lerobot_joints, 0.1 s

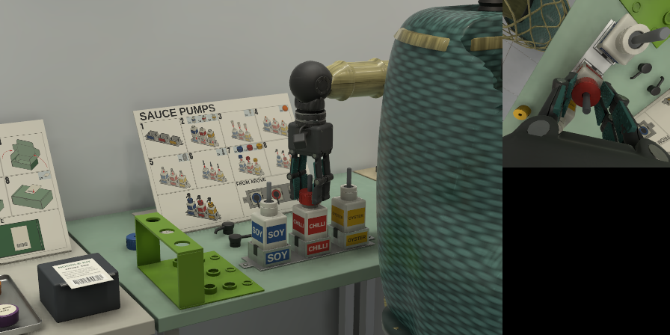R joints 85 34 93 127 87 93 160, 536 -2 137, 0 -1 -100, 92 38 0, 42. Torso joints 654. Camera -858 918 660, 84 -47 -27, -49 -87 -1
{"j1.pos": 85.5, "j2.pos": 33.9, "j3.pos": 92.9, "j4.pos": 126.7, "j5.pos": 87.1, "j6.pos": 93.0, "j7.pos": 160.1, "grip.pos": 38, "t1.pos": 654.4}

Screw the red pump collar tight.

{"j1.pos": 85.3, "j2.pos": 34.0, "j3.pos": 93.0, "j4.pos": 126.8, "j5.pos": 86.8, "j6.pos": 92.5, "j7.pos": 159.5, "grip.pos": 48, "t1.pos": 654.2}
